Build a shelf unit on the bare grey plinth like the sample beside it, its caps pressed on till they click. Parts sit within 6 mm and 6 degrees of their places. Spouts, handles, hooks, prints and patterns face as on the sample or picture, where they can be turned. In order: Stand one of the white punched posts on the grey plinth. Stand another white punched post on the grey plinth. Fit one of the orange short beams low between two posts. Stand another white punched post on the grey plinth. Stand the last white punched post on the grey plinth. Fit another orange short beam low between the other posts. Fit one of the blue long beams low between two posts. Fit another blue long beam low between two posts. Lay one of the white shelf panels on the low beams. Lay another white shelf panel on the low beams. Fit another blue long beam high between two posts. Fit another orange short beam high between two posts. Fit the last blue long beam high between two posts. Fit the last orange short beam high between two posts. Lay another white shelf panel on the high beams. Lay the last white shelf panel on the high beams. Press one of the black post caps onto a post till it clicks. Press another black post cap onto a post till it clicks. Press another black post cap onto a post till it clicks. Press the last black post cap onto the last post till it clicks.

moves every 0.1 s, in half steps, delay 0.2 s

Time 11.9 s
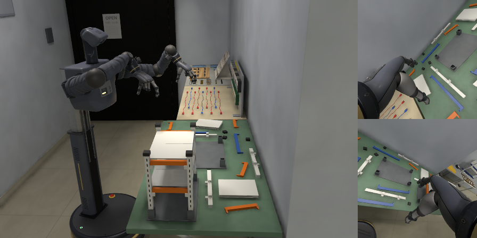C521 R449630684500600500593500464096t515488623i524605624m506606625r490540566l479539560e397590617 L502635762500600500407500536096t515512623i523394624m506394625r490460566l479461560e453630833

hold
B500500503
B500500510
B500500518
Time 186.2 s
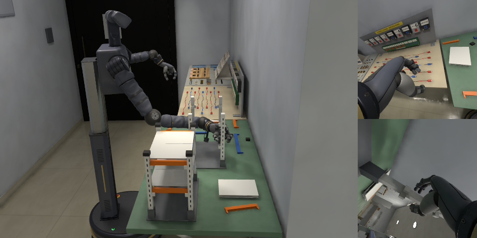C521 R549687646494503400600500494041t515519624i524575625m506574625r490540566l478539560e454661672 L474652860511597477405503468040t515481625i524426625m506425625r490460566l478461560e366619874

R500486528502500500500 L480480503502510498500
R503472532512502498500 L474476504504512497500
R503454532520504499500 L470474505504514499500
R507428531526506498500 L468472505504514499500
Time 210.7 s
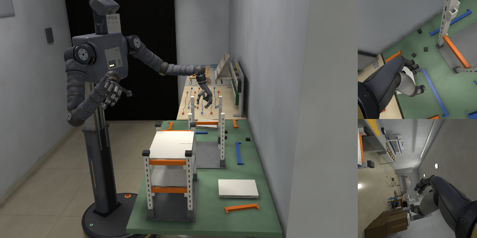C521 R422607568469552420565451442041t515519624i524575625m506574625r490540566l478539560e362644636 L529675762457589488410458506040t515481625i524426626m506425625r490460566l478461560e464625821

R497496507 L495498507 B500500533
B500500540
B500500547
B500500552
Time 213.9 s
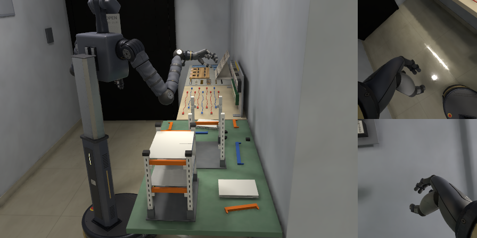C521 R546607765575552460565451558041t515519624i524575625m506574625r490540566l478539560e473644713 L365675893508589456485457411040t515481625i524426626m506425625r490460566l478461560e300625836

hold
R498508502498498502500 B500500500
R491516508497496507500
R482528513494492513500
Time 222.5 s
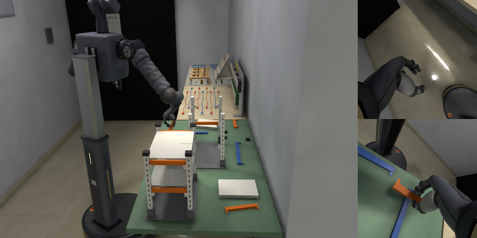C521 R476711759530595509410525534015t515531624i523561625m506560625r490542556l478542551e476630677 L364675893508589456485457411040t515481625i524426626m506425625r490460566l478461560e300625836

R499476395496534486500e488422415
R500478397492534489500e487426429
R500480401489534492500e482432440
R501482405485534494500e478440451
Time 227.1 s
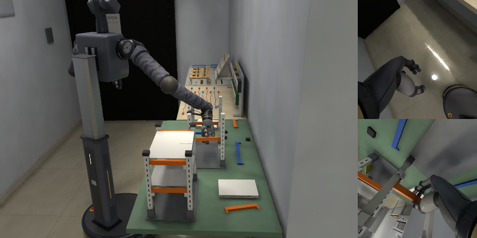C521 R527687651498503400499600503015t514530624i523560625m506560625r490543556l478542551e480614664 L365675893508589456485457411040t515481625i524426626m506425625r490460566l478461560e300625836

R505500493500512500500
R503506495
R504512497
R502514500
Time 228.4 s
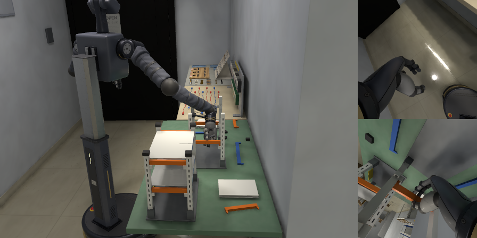C521 R528691649488504401499600504015t514530624i523560625m506560625r490543556l478542551e480618668 L364675893508589456485457411040t515481625i524426626m506425625r490460566l478461560e300625836

R500508500
R500504500
hold
hold
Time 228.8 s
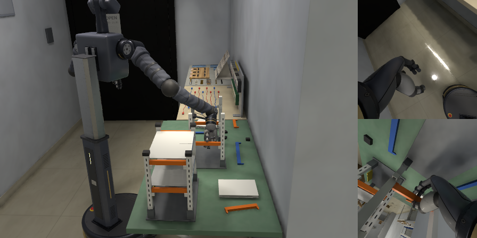C521 R528693649487504401498600505015t514530624i523560625m506560625r490543556l478542551e480619670 L365675893508589456485457411040t515481625i524426626m506425625r490460566l478461560e300625836

Rt500511497i500494498m500494497
Rt500504499i500498499m500498499
Rt500499500i500501500m500501500
Rt500498500i499502500m500502500
Rt500497500i500503500m500503500
Rt500496500i500504500m500504500
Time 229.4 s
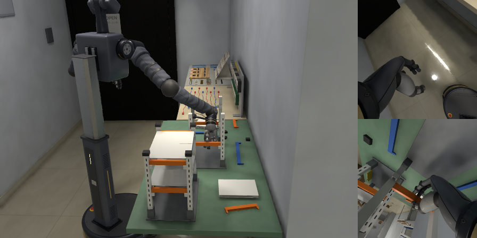C521 R528693649487504401498600505019t514528624i524562625m506562625r490543556l478542551e480619670 L364675893508589456485457411040t515481625i524426626m506425625r490460566l478461560e300625836

Rt501491500i500511500m500512500r500498504l500498504
Rt501493500r500499504l500499503
Rr500498507l501498505
Rl501500503
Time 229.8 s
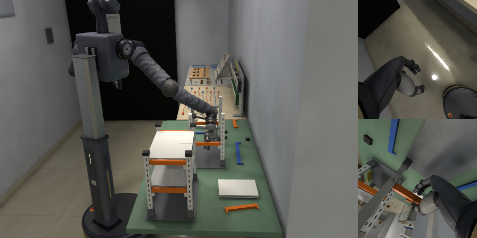C521 R528693649487504401498600505038t515520624i523573625m506573625r490541559l478540554e480619670 L364675893508589456485457411040t515481625i524426626m506425625r490460566l478461560e300625836

Rr500500503l500500503
Rr500500502l500500502
Rr500500502
Rr500500502l501500501
Rl501500501
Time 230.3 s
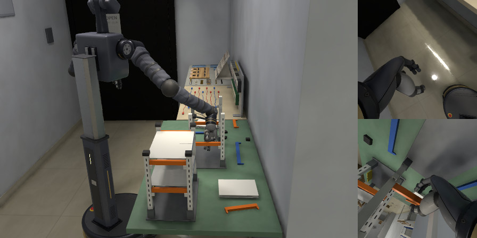C521 R528693649487504401498600505040t515519624i523574625m506574625r490541565l479540559e480619670 L364675893508589456485457411040t515481625i524426626m506425625r490460566l478461560e300625836

R498500500r500500501
R499500504l500499501
R498500511
R495500521
R495498529502500498500
R494490537511500492500
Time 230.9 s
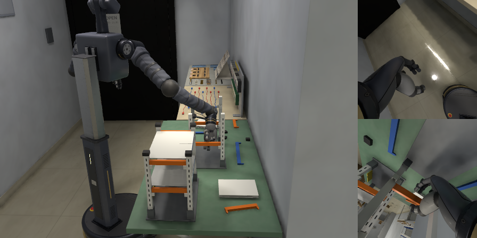C521 R527693650487504401498600505040t515519624i523574625m506574625r490540566l478539560e480620670 L364675893508589456485457411040t515481625i524426626m506425625r490460566l478461560e300625836

R495478543520500485500
R498462553527500479500
R500450563531500479500
R504440574531502481500
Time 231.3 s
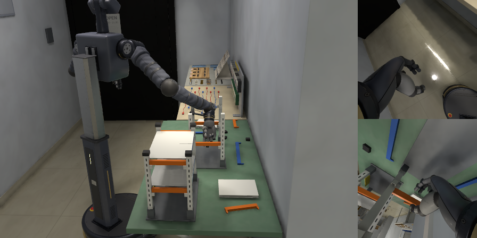C521 R526689661489519402508598518040t515519624i523574625m506574625r490540566l478539560e479615664 L365675893508589456485457411040t515481625i524426626m506425625r490460566l478461560e300625836

R507434580531504481500
R507430580534504482500
R502432579534506484500
R501436579534506486500
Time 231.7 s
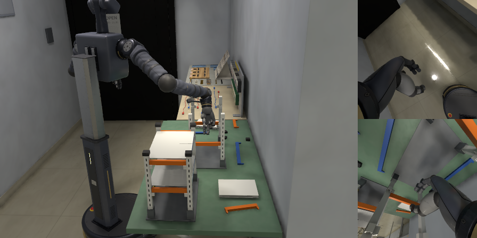C521 R528678676492540409521590538040t515519624i523574625m506574625r490540566l478539560e477608658 L364675893508589456485457411040t515481625i524426626m506425625r490460566l478461560e300625836

R500438577534506486500
R498440575535508488500
R496444576535510490500
R494446578535510492500
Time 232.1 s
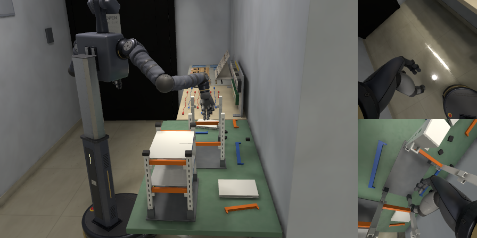C521 R528665693494564423532574559040t515519624i523574625m506574625r490540566l478539560e474611657 L364675893508589456485457411040t515481625i524426626m506425625r490460566l478461560e300625836

R492446578535510492500
R490446579536510494500
R490448579536510496500
R489450581536510496500
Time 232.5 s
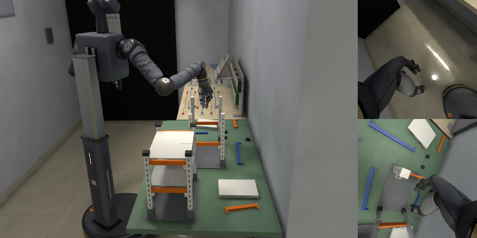C521 R526653711494582443541554573040t515519624i523574625m506574625r490540566l478539560e474616660 L365675893508589456485457411040t515481625i524426626m506425625r490460566l478461560e300625836

R487450583536510498500
R487452585536510500500
R486454587537508502500
R485456583535508503500
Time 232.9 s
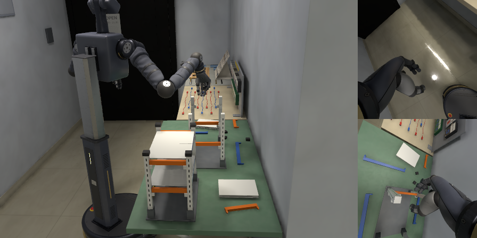C521 R524641732492595471549529582040t515519624i523574625m506574625r490540566l478539560e476620667 L364675893508589456485457411040t515481625i524426626m506425625r490460566l478461560e300625836

R486460577533508505500
R488468563531508505500
R491476548527506506500
R497484529519504505500
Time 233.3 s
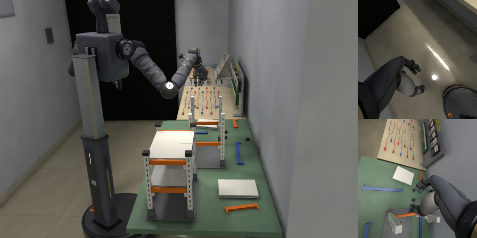C521 R521634749489599493553512584040t515519624i523574625m506574625r490540566l478539560e479624674 L364675893508589456485457411040t515481625i524426626m506425625r490460566l478461560e300625836

R498492514512502502500
R501498506506502501500
R500500500
hold
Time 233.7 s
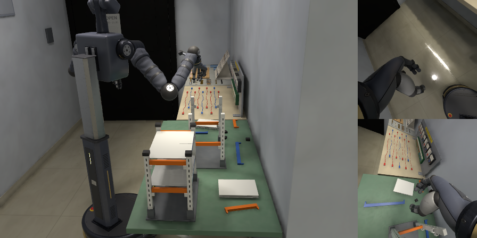C521 R520631755487599506555502584040t515519624i523574625m506574625r490540566l478539560e478627676 L364675893508589456485457411040t515481625i524426626m506425625r490460566l478461560e300625836

hold
B501500499
R500500500 B507500491
B518500477
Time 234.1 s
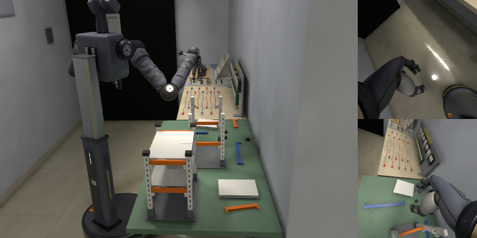C521 R520631755486599506555502583040t515519624i523574625m506574625r490540566l478539560e478627676 L364675893508589456485457411040t515481625i524426626m506425625r490460566l478461560e300625836

L507502503 B530499460
R509506505 L511504506 B540498446
B548497437
R508504501 B553497433
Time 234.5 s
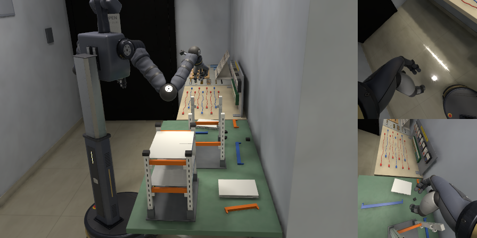C521 R527630747488599508564502577040t515519624i523574625m506574625r490540566l478539560e479627674 L389675902504589455475458413040t515481625i524426626m506425625r490460566l478461560e319625852

L504498499 B554497432
B551497434
B546497440
B537498452
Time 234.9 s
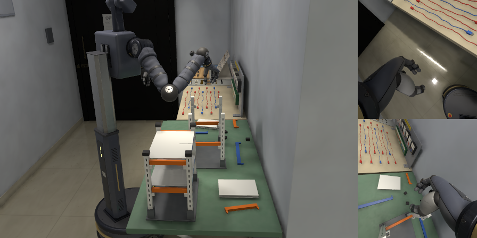C521 R542631735489599510577502564040t515519624i523574625m506574625r490540566l478539560e479627671 L433675912495589455460457419040t515481625i524426626m506425625r490460566l478461560e359625878

L495498497 B526499467
R494498499 L491498497 B513499484
B504499490
R490494500 L488496500 B499499482
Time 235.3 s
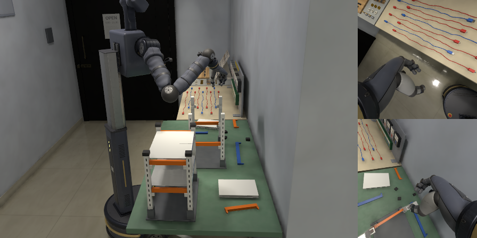C521 R551631724490599511584503554040t515519624i523574625m506574625r490540566l478539560e479627669 L466675914488589456450457425040t515481625i524426626m506425625r490460566l478461560e382625888

B499499463
R501500496 L504498497 B500499447
B500499438
B500499436
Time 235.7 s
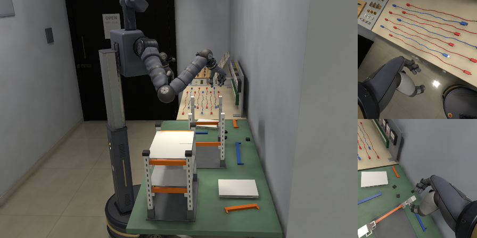C521 R544630711492599512589502545040t515519624i523574625m506574625r490540566l478539560e470627662 L478675908485589458442457430040t515481625i524426626m506425625r490460566l478461560e394625890

L500500498 B500499440
B500499450
B500499464
B500499482
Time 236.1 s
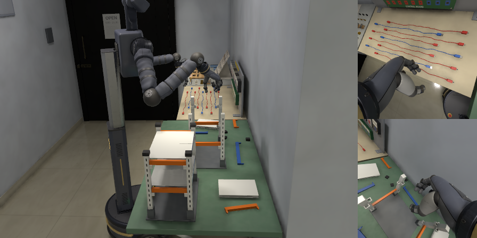C521 R534631689493599514595502530040t515519624i523574625m506574625r490540566l478539560e450627653 L501675894478589461432457440040t515481625i524426626m506425625r490460566l478461560e416625890

R503502504 L501502504
R505502505 L499502504
R501498504
hold
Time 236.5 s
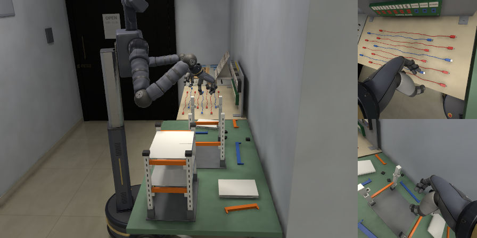C521 R530631683494599514597502525040t515519624i523574625m506574625r490540566l478539560e447627652 L507675890476589462429457444040t515481625i524426626m506425625r490460566l478461560e420625890

hold
hold
hold
hold
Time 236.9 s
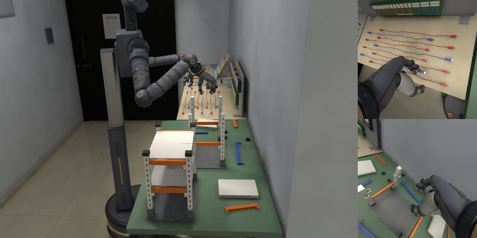C521 R530630683494599514597502526040t515519624i523574625m506574625r490540566l478539560e447627652 L506675890477589462429457444040t515481625i524426626m506425625r490460566l478461560e420625890

hold
B500500500
R500506500 L500506500
R500520500e500518500 L500518500e500518500
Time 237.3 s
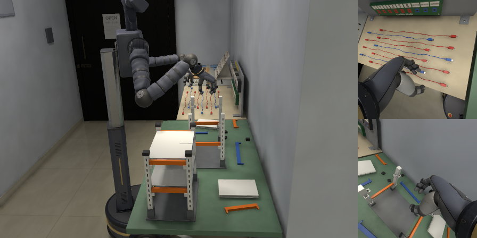C521 R530630684494599514597502526040t515519624i523574625m506574625r490540566l478539560e447627652 L506675890476589462429457444040t515481625i524426626m506425625r490460566l478461560e420625890

R500536500e500536500 L500536500e500536500
R500546500e498546500 L500548500e500546500
R500550500e496546503 L500552500e500546498
R500546500e498544502 L500546500e500544498
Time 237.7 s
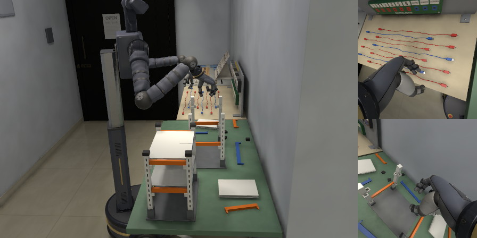C521 R530638683494599514597502526040t515519624i523574625m506574625r490540566l478539560e446633652 L506682890476589462429457444040t515481625i524426626m506425625r490460566l478461560e420632890

R500540500e500540500 L500540500e500540500
R500538500e500540500 L500538500e500538500
R500536500e502538500 L500536500e500538502
R500524500e507534495 L500524500e499536504
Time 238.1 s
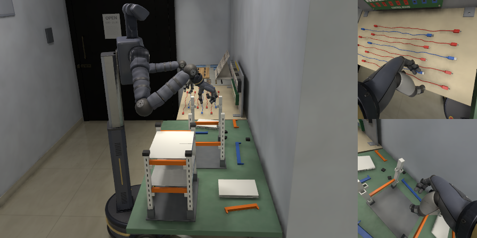C521 R530646684494599514597502526040t515519624i523574625m506574625r490540566l478539560e446643653 L506691890476589462429457444040t515481625i524426626m506425625r490460566l478461560e420641890

hold
R500500500 L500500500
hold
hold
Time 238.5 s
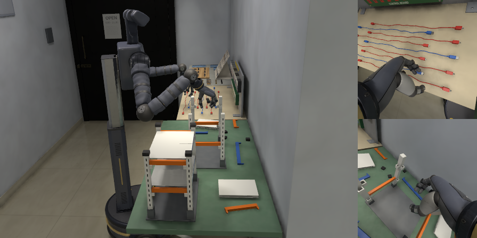C521 R530650684494599514597502526040t515519624i523574625m506574625r490540566l478539560e447647652 L507695890477589462429457444040t515481625i524426626m506425625r490460566l478461560e420645890

hold
R506508499500502500500
R516516497498506500500
R532528495498508502500
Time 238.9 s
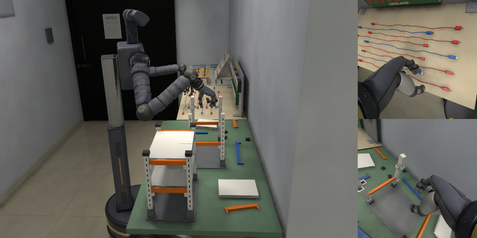C521 R530650684494599514597502526040t515519624i523574625m506574625r490540566l478539560e447647652 L506695890476589462429457444040t515481625i524426626m506425625r490460566l478461560e420645890

R547540492498510502500
R561554490498510500500
R569566489496510501500
R571574491496512501500
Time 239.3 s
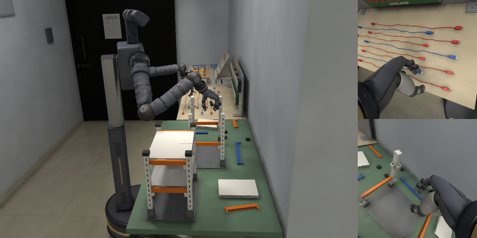C521 R538658682493599513598504519040t515519624i523574625m506574625r490540566l478539560e451647653 L506695890477589462429457444040t515481625i524426626m506425625r490460566l478461560e420645890

R568580493496514499500
R561586498494516499500
R553588502493516497500
R551590502493516497500
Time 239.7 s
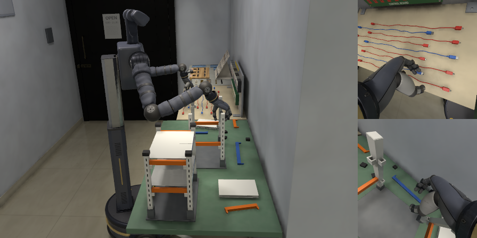C521 R553674680493599511599505510040t515519624i523574625m506574625r490540566l478539560e459650658 L506695890476589462429457444040t515481625i524426626m506425625r490460566l478461560e420645890

R551592500493514497500
R553592500491514495500
R553590500491512495500
R549586500493512495500
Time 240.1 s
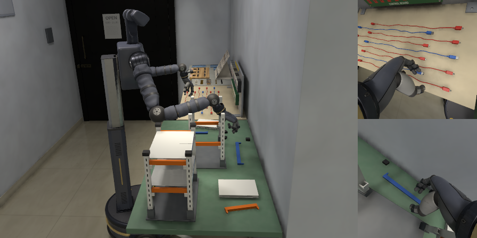C521 R564694680495600506600505499040t515519624i523574625m506574625r490540566l478539560e465656667 L506695890477589462429457444040t515481625i524426626m506425625r490460566l478461560e420645890

R543582501493512493500
R527570504493510495500
R513554504495506497500
R504534501
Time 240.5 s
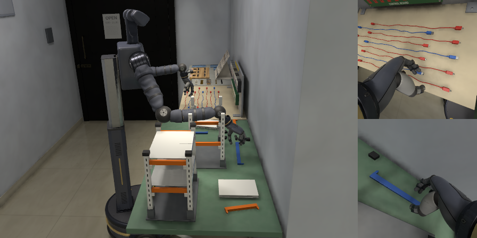C521 R574712680499600501600502490040t515519624i523574625m506574625r490540566l478539560e472659677 L506695890476589462429457444040t515481625i524426626m506425625r490460566l478461560e420645890

R500520500
R500508500
hold
hold
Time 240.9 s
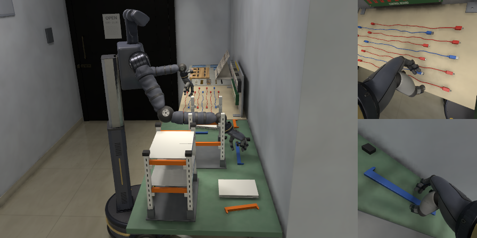C521 R575719680500600500599500488040t515519624i523574625m506574625r490540566l478539560e472660679 L506695890476589462429457444040t515481625i524426626m506425625r490460566l478461560e420645890

R500508500
R502518500
R504526499500500498500
R502528500
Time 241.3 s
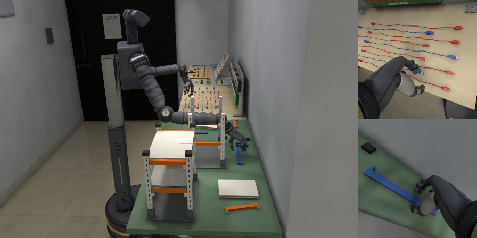C521 R575720680500600500599500488040t515519624i523574625m506574625r490540566l478539560e473660680 L506695890476589462429457444040t515481625i524426626m506425625r490460566l478461560e420645890

R500522500
R500512498
R500506498
hold
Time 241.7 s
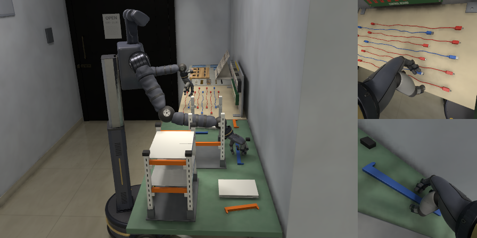C521 R576725680501600500599499488040t515519624i523574625m506574625r490540566l478539560e473660681 L506695890476589462429457444040t515481625i524426626m506425625r490460566l478461560e420645890

L500500500
hold
Rt500504500i500497500m500496500
Rt500512500i500489500m500488500
Ri500489500m500488500
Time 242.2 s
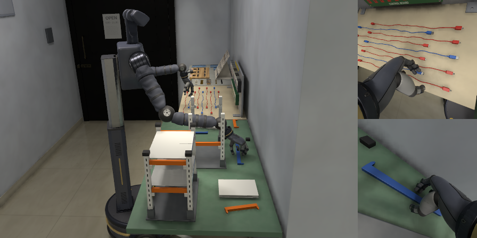C521 R576725680500600500599500488040t515519624i523573625m506574625r490540566l478539560e474660681 L506695890477589462429457444040t515481625i524426626m506425625r490460566l478461560e420645890

Rt500512500i500489500m500489500
Rt500504500i500495500m500498500
Rt500505500i500496500m500502500
Rt500506498i500498499m500497499r500500499
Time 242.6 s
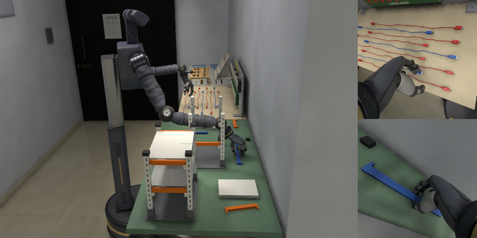C521 R576725680500600500599499488018t515528625i524561626m506561626r490540566l478539560e474660681 L506695890477589462429457444040t515481625i524426626m506425625r490460566l478461560e420645890

Rt501513496i499495498m500493498r500500497l501501498
Rt502518494i499492497m500491496
Rm500493497r500500497l501501497
Ri499492498m500492497r500500497
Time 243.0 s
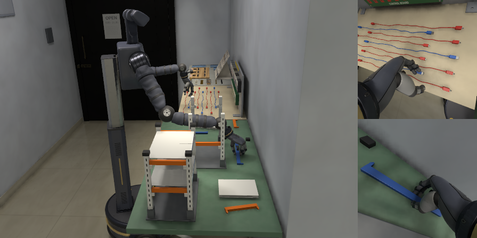C521 R576725680500600500599500488015t515530624i524560625m506560625r490541563l479540558e474660681 L506695890477589462429457444040t515481625i524426626m506425625r490460566l478461560e420645890

Rr500500497l500500498
Ri498492497r500500497l500500498
hold
R500500500m499492497r500501497l500501498
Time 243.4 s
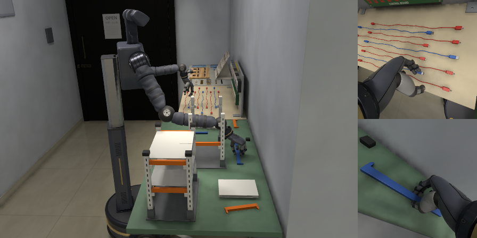C521 R576725680501600500599499488015t515530624i524560625m507560625r490540560l479540555e474660681 L506695890477589462429457444040t515481625i524426626m506425625r490460566l478461560e420645890

R500496498
R499488496r500501498l500501498
R499478492
R493476483r500501498l500501498
R486472478500498500500
